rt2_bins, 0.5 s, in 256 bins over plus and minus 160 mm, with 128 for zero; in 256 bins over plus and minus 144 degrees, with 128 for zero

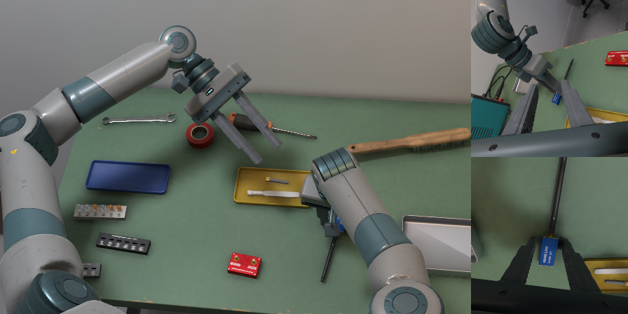R 641 274 21, 17 12 -98, -56 83 0, 46. L 570 410 191, 12 -86 -50, -77 24 -59, 40. Camera 56 -318 1395, 31 50 -81, 79 -61 -8

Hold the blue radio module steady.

0 128 128 127 128 128 128 242 128 128 128 128 128 128 175
